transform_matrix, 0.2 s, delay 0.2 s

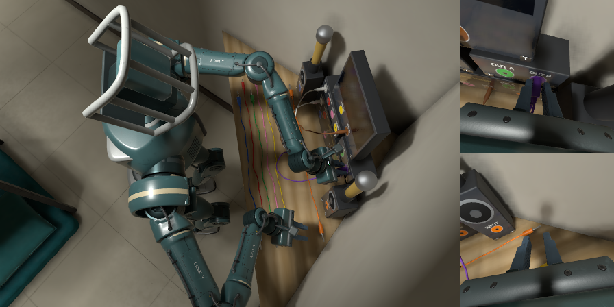R 440 -313 913, 74 -19 -64, -25 -97 1, 23. L 594 -125 960, 75 0 -66, 1 -100 0, 19. Base. Camera 247 -409 1981, -1 35 -94, 99 -10 -5
right matrix: 0.623 -0.245 0.743 0.440 -0.152 -0.969 -0.193 -0.313 0.767 0.007 -0.641 0.913; gripper: 0.023
left matrix: 0.661 0.006 0.750 0.594 0.004 -1.000 0.004 -0.125 0.750 0.000 -0.661 0.960; gripper: 0.019
base: 0.000 0.000 0.000

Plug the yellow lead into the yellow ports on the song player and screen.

right matrix: 0.622 -0.245 0.743 0.439 -0.152 -0.969 -0.193 -0.313 0.768 0.007 -0.641 0.913
left matrix: 0.651 0.002 0.759 0.588 0.003 -1.000 0.000 -0.126 0.759 0.002 -0.651 0.959; gripper: 0.024
